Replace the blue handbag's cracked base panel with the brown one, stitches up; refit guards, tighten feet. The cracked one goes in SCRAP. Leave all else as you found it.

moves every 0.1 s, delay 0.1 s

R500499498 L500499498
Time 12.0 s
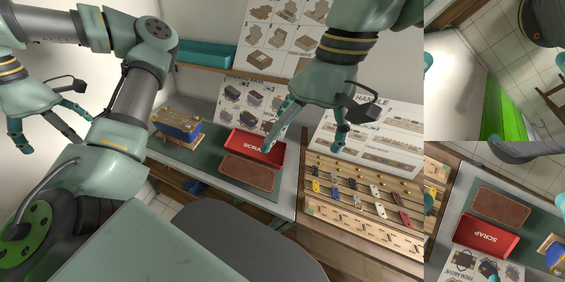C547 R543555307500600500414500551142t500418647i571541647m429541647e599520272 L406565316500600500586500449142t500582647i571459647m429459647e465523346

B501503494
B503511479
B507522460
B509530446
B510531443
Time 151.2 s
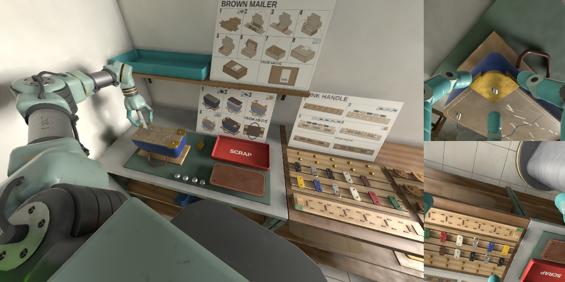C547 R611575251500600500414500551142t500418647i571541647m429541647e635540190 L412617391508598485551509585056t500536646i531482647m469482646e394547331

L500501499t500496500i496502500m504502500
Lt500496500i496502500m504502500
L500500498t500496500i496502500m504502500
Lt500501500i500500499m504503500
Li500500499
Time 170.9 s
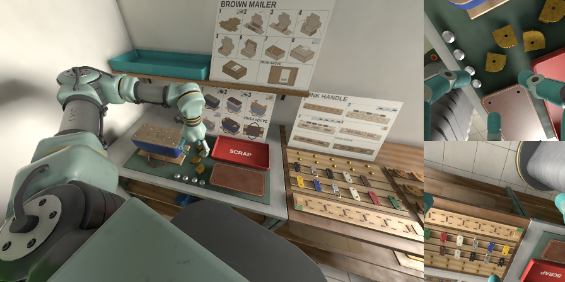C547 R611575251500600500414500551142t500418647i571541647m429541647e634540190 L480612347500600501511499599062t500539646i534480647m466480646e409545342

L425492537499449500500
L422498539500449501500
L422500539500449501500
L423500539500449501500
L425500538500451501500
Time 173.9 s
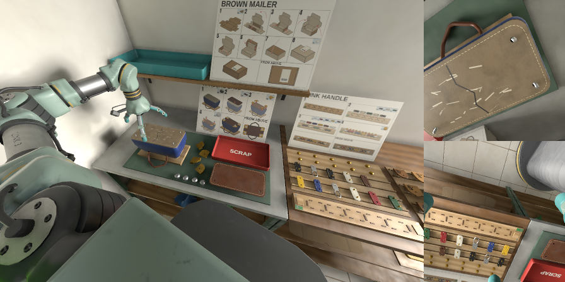C547 R611575251500600500414500551142t500418647i571541647m429541647e635540190 L422610379500600500404500527142t500600635i587450635m413450635e382552320

L499525499t500495504i495503504m504502504
Lt500496503i495503504m503502503
L500507499t500497502i495503503m504502503
L500502499t500496503i495502504m505503504
Lt500496502i496502503m505503503
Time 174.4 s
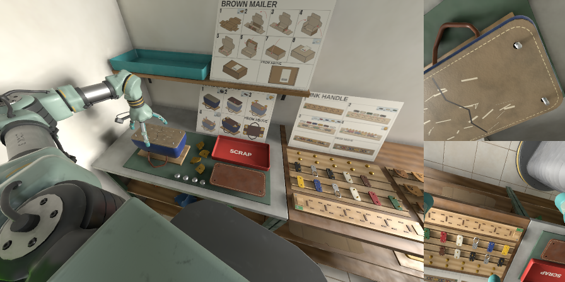C547 R611575251500600500414500551142t500418647i571541647m429541647e635540190 L421618379500600500404500528142t500591642i578455642m421455641e382553320

L500500499t500496502i496502503m505503503
L500500499t500496502i495503503m505503503
Li495503503
Lt500497502i495503502m503502502
Lt500497502i495503501m503502501
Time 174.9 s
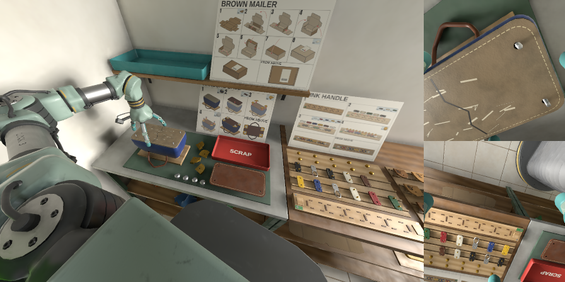C547 R611575251500600500414500551142t500418647i571541647m429541647e635540190 L421619379500600500404500528142t500585645i571459646m428458646e382553320

Lt500496502i496503500m504502501
Lt500495501i497502500m505503500
Lt500495500i496502500m504502500
Lt500496500i500499500m499500500
L501498498t500496500i500499500m499499500
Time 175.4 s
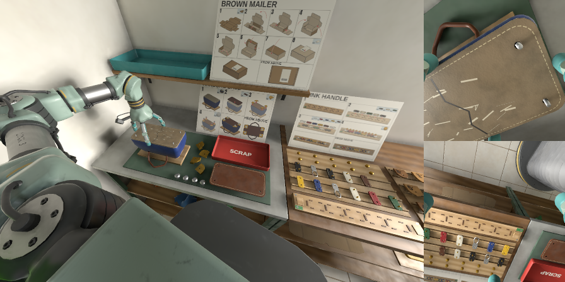C547 R611575251500600500414500551142t500418647i571541647m429541647e635540190 L421619379500600500404500528138t500578647i566462647m433462646e382553320

Lt500496500
Lt500499500i497502501m504502501
Lt500495502i490506503m510505503
Lt500490503i484509504m516509504
Lt500487503i484509503m516509504
hold
L500498499i485507503
L500494499
L500489499
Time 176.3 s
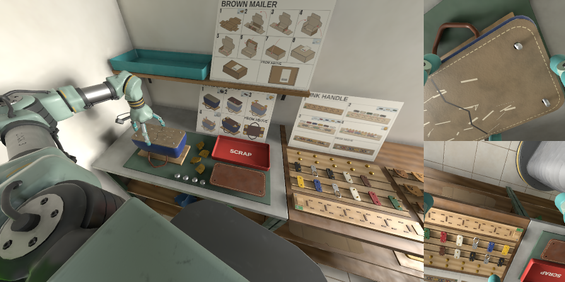C547 R611575251500600500414500551142t500418647i571541647m429541647e635540190 L422618378500600500404500528134t500575647i565464647m434463647e382553320

L500484499
L500481498
L500484498
hold
hold
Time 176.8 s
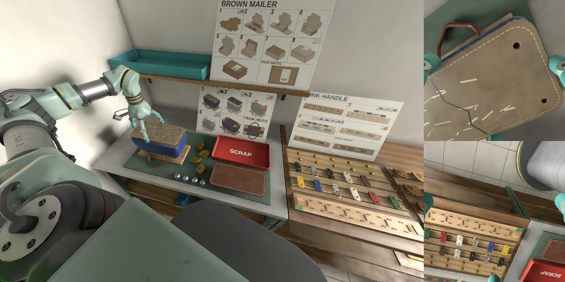C547 R611575251500600500414500551142t500418647i571541647m429541647e635540190 L422613378500600500404500528133t500574647i565463647m434463647e382553320

hold
hold
L509492497
L521487495
L542486491e516491516
L560490488e522489524
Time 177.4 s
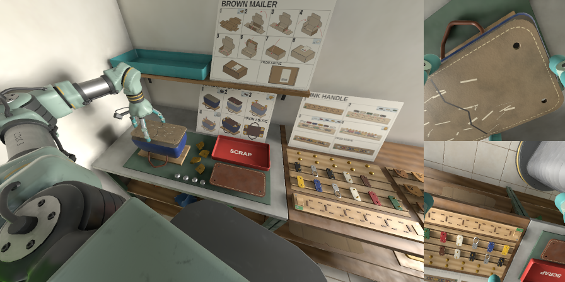C547 R611575251500600500414500551142t500418647i571541647m429541647e635540190 L425611378500600500404500528133t500574648i565463647m434463647e383552320

L576495484e531489532
L585498482e538489536
L589499481e547489540
L590499480e553492541
L590498481e561492541
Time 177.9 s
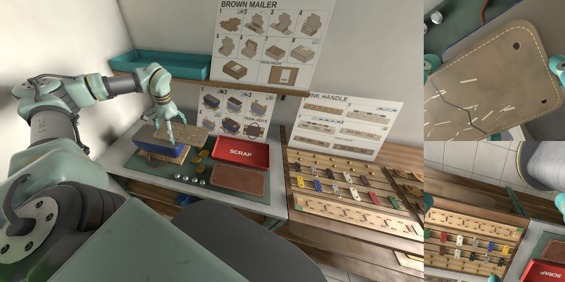C547 R611575251500600500414500551142t500418647i571541647m429541647e635540190 L458610371499600500404499528133t500574648i565463647m434463647e398547335

L590500481
L587509483t500490502i484508503m516507503
L581522484
L570540488
L557554492
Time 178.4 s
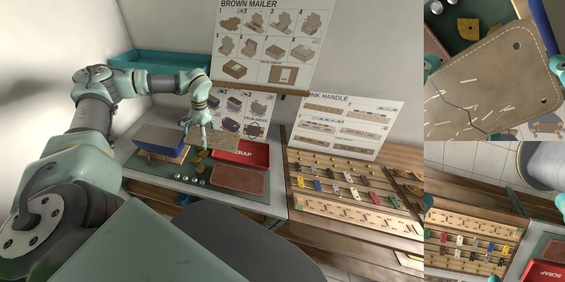C547 R611575251500600500414500551142t500418647i571541647m429541647e634540190 L489613365499600500404499528133t500574648i565463647m434463647e419547346

L543556496
L531549498
L519531498
hold
L503504499
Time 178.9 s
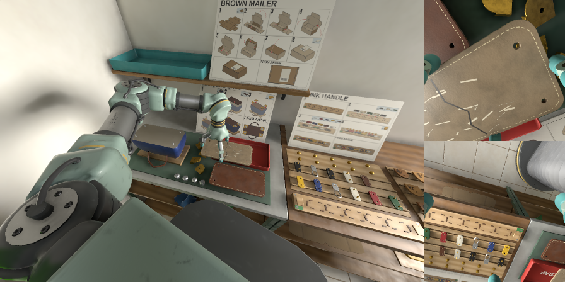C547 R611575251500600500414500551142t500418647i571541647m429541647e634540190 L504632363499600500404499528133t500574648i565463647m434463647e436558351

hold
L499499500
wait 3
L498499500
hold
hold
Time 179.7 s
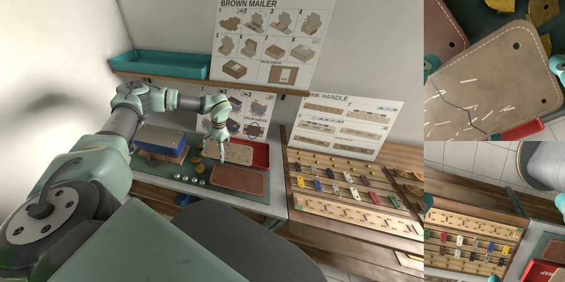C547 R611575251500600500414500551142t500418647i571541647m429541647e634540190 L505633364500600500404500528133t500574648i565463647m434463647e437559351

hold
hold
L507499503
L516500507
L529501513
L538503517
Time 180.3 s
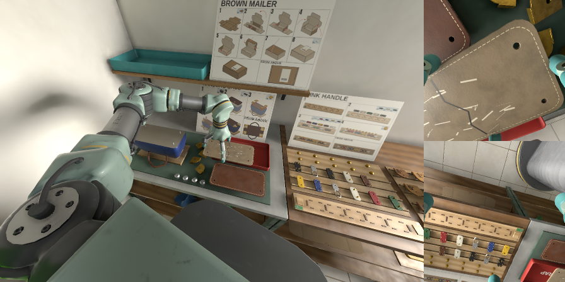C547 R611575251500600500414500551142t500418647i571541647m429541647e634540190 L507634365500600500404500528133t500574648i565463647m434463647e439559352

L545505520500501500500
L546508520
L536516516
L523524510
L510527504
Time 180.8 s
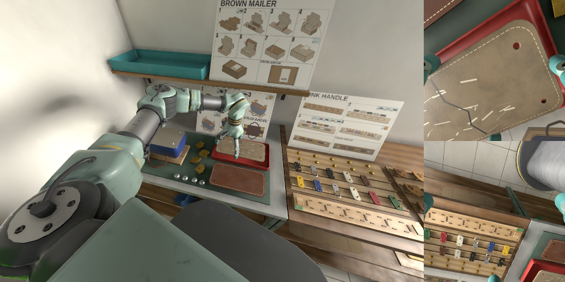C547 R610575251500600500414500551142t500418647i571541647m429541647e634540190 L523637372499600499404499528133t500574648i565463647m434463647e456562352

L503524501
L500518500
L499513500
hold
Lt500491502i484507503m517507504
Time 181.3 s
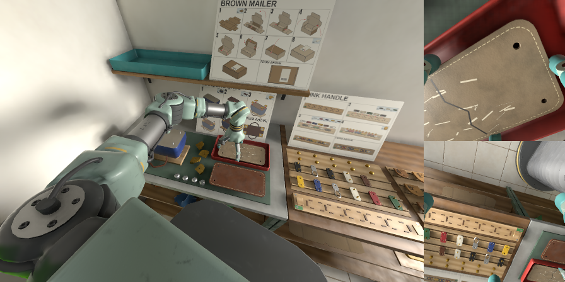C547 R610575251500600500414500551142t500418647i571541647m429541647e634540190 L525646373499600500404500528133t500574648i565463647m434463647e461568351

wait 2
L498499499t500495501i492503502m508504502
Lt500499500i500500501m500500499
Lt500502500i501499500m499499500
Lt500503500i502499500m498499500
Lt500504500i502499500m497498500
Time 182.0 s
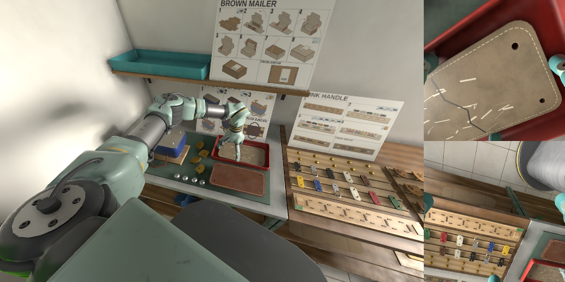C547 R610575251500600500414500551142t500418647i571541647m429541647e634540190 L525647373500600500404500528138t500576647i567462647m432462647e461569351

Lt500504500m498499500
Li502499500m499499500
Li502499500
L499498500i501499500
L499496500
L499488500
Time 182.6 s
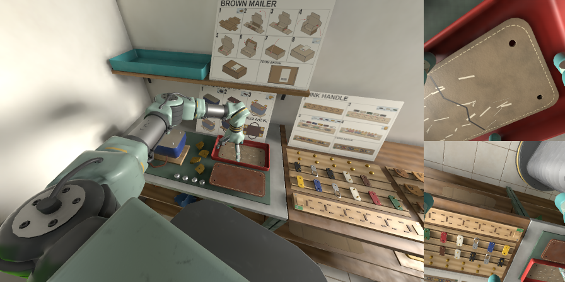C547 R611575251500600500414500551142t500418647i571541647m429541647e634540190 L525647373500600500404500528142t500581647i569461647m430460647e461569351

L499476499
L497464492t500507496i506496496m494496497
L494457479
L489461459i507496496
L483474439
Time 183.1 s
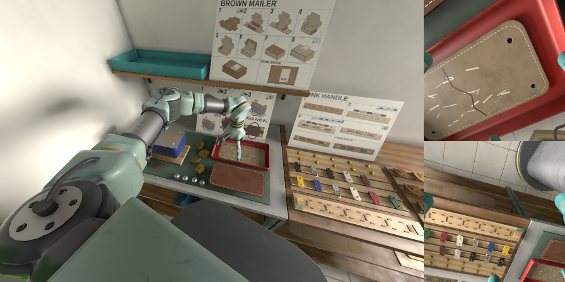C547 R610575251500600500414500551142t500418647i571541647m429541647e634540189 L525636370500600500404500528142t500587644i574457644m425457644e457561352

L479487425500499500500i501499499e475493501
L478495419
L479498424499498500500
L482499434
L486499452
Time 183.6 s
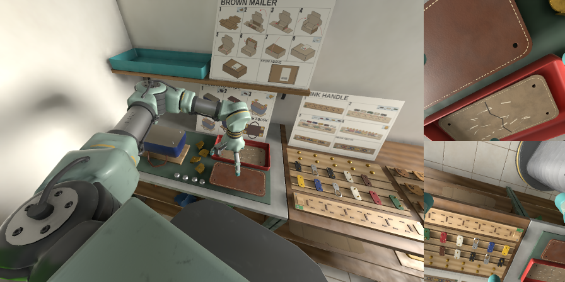C547 R611574251500600500414500551142t500418647i571541647m429541647e634539190 L518631345500600501404500527142t500588643i576456643m424457644e449559353

hold
hold
L498499496
hold
L499499499
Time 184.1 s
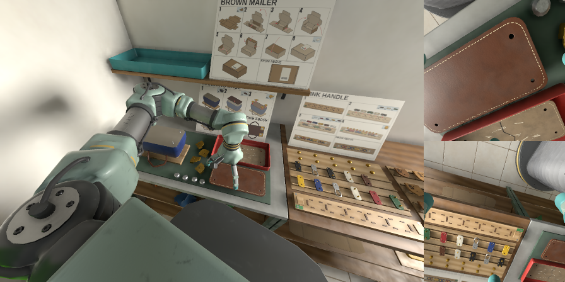C547 R611574251500600500414500551142t500418647i571541647m429541647e634539190 L515631333500600500404500527142t500588643i576456643m424457644e448560353

L499501499
L499510499
L499520498
L499528498
L498529498t500494504i498501502m505502503
L498521499t500493503i498502502m506503503
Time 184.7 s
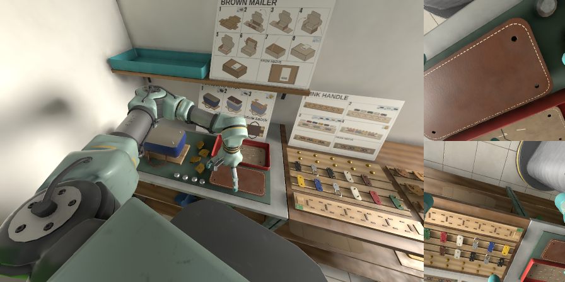C547 R611574251500600500414500551142t500418647i571541647m429541647e634539190 L515637333500600499404500527142t500587643i576456643m424457644e449565352

L498512499i497502502m506503502
L499505499i496503503m505503501
Li496502502m505503500
L499501500t500499500i496502501m504502500
Lt500498500i496503500m504502500
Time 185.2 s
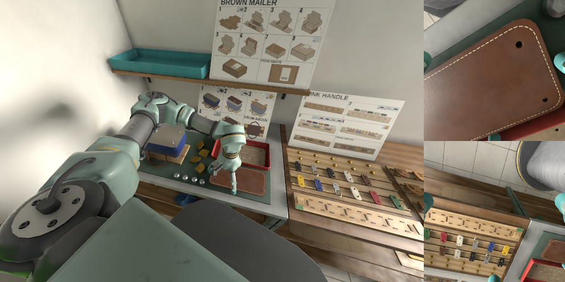C547 R611574251500600500414500551142t500418647i571541647m429541647e634539190 L515642332500600499404500527142t500580646i571459646m432461647e449567352

Lt500495500i496502500m499499500
Lt500495500i500500501
Lt500498502i496502502m505503502
L499499499t500495503i490506504m512507503
Lt500490503i483510504m518511503
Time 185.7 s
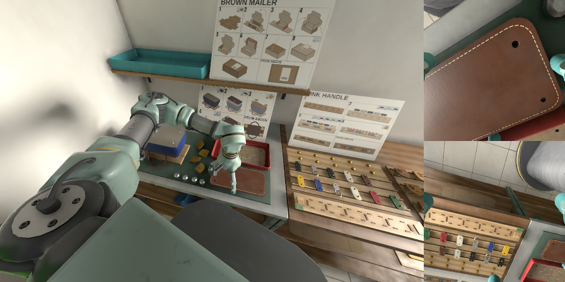C547 R611574251500600500414500551142t500418647i571541647m429541647e634539190 L515642333500600499404500527138t500576647i568461647m434462647e449568352

Lt500489502i483509504m518509503
hold
Li483507503
L499495500
L499490500
L499484500
L499482499
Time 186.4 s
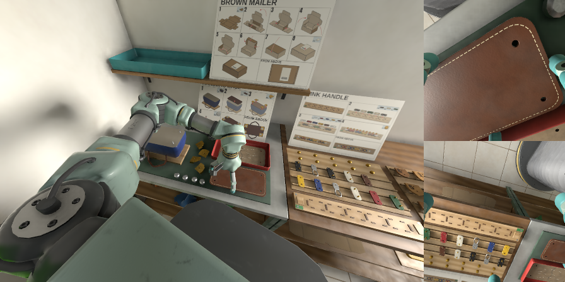C547 R611574251500600500414500551142t500418647i571541647m429541647e634539190 L515641332500600499404500527133t500575648i567463647m436464647e449567352

L499485499
hold
Li482506504m518506503
Lt500495501m519505502
Li481505504
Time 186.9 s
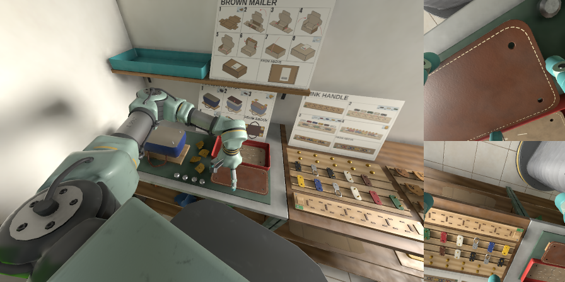C547 R611574251500600500414500551142t500418647i571541647m429541647e634539190 L515637332500600500404500527130t500571649i567464648m436466647e448564352

Lm520505502
L494494502m519504503
L486485505
L473472511i480504504
L460459516t500496501m520505503
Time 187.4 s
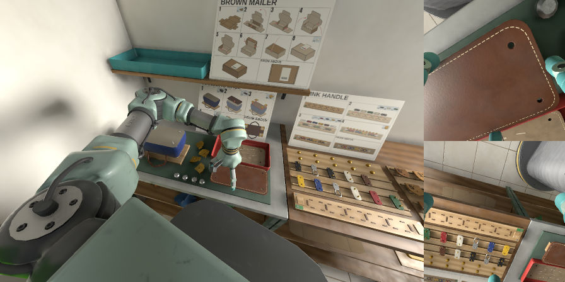C547 R611574251500600500414500551142t500418647i571541647m429541647e634539190 L513635333500600500404500527130t500571649i567464648m436465647e445562352

L448449521500501499500
L440442524m520504503e434460485
L434443525t500497501
L428449526
L422461525i480504503
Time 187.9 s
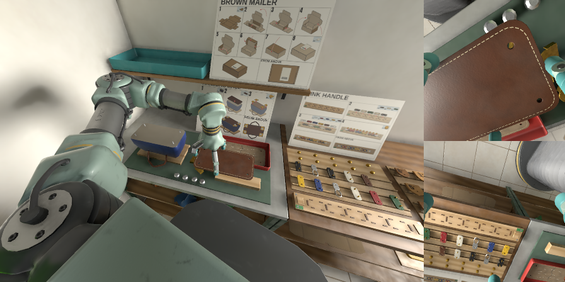C547 R611573251500600500414500551142t500418647i571541647m429541647e634539190 L495617341500600500404500527130t500571649i567463648m436464647e425550349

L416474525
L412486525t500498500
L410494524i480503503m520504502
L410499524
L410502523500501501500
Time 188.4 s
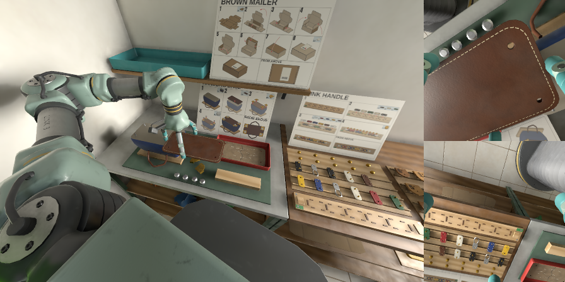C547 R611573251500600500414500551142t500418647i571541647m429541647e635539190 L463606352501600499404501527131t500571649i566463647m436464647e395548332

L411502522m520503503
L412502522
L420501520t500499501m521503503
L432501517t500499500
L451501511
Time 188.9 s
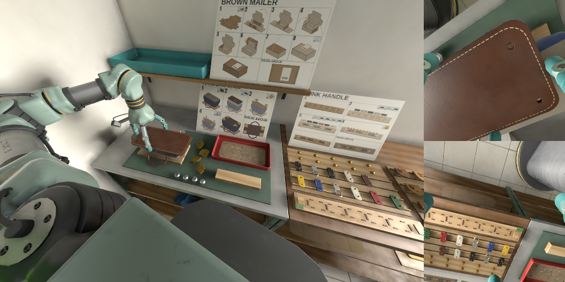C547 R611573251500600500414500551142t500418647i571541647m429541647e635539190 L428608362501600499404501528131t500571649i566463647m436464647e377554314

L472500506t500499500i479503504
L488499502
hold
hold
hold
